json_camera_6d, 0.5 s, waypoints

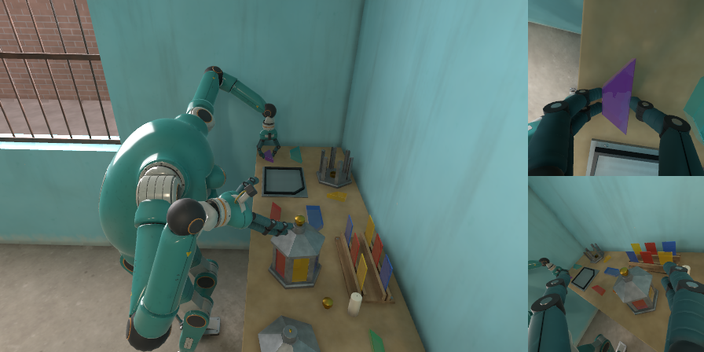R 12 69 782, 68 -4 74, 50 75 -42, 126, tips 0 -75 146, 12 74 147, -12 74 147. L 21 -112 1668, -1 85 53, 99 -7 13, 33, tips 0 26 145, 12 -25 146, -12 -25 146. Base. Camera 1627, 2 -85 -53
{"right": {"position": [0.012, 0.069, 0.782], "rotation": [0.538, -0.656, -0.529, 0.504, 0.754, -0.422], "gripper": 0.126, "thumb": [0.000, -0.075, 0.146], "index": [0.012, 0.074, 0.147], "middle": [-0.012, 0.074, 0.147]}, "left": {"position": [0.021, -0.112, 1.668], "rotation": [-0.146, -0.526, 0.838, 0.989, -0.068, 0.130], "gripper": 0.033, "thumb": [0.000, 0.026, 0.145], "index": [0.012, -0.025, 0.146], "middle": [-0.012, -0.025, 0.146]}, "base": [0.000, 0.000, 0.000]}

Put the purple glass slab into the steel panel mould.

{"right": {"position": [0.012, 0.069, 0.781], "rotation": [0.538, -0.656, -0.529, 0.504, 0.754, -0.422], "gripper": 0.126, "thumb": [0.000, -0.075, 0.146], "index": [0.012, 0.074, 0.147], "middle": [-0.012, 0.074, 0.147]}, "left": {"position": [0.026, -0.137, 1.625], "rotation": [0.130, -0.523, 0.842, 0.991, 0.077, -0.106], "gripper": 0.018, "thumb": [0.000, 0.007, 0.139], "index": [0.012, -0.010, 0.142], "middle": [-0.012, -0.010, 0.142]}, "base": [0.000, 0.000, 0.000]}
